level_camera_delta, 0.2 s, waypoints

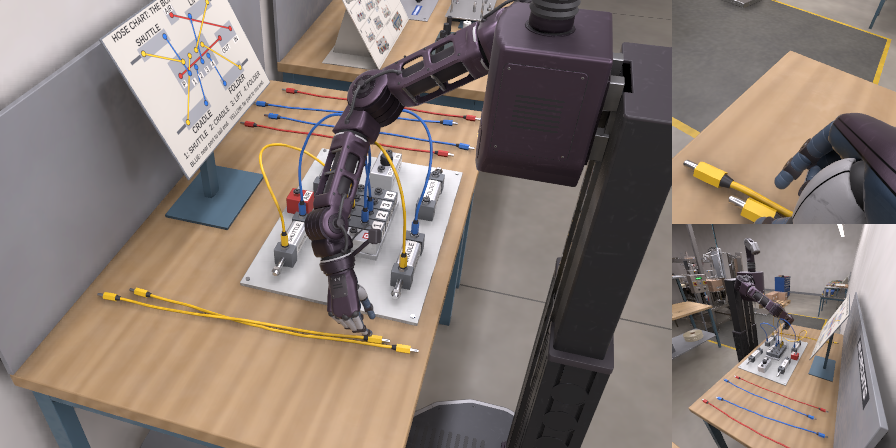R 57 929 835, 49 87 4, -19 16 -97, 14, tips 12 21 105, 13 58 105, 5 36 62, -8 34 56, -18 32 50. Base. Camera 1839, 0 64 77, 100 1 0

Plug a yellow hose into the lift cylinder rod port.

R486501503500500500499t500500500i500500500m500500501r500500500l500500500 B500500500
